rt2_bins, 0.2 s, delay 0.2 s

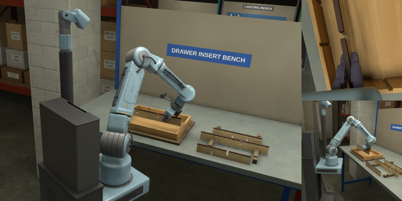R 474 83 967, -21 50 -84, 92 38 0, 7. Base. Camera -686 -907 1631, 68 65 -35, 71 -70 6

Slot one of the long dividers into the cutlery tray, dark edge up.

0 128 128 126 128 128 128 255 128 128 128
